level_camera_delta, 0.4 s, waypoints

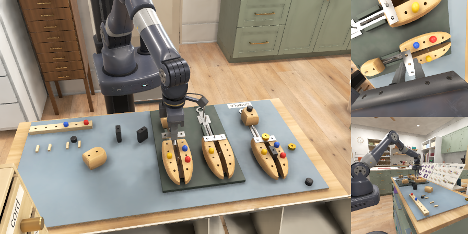R 1 657 704, -1 100 0, 11 1 -99, 24. Base. Camera 766, 1 64 77, 100 -1 0

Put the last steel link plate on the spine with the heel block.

R505514502500495499494 B500500500
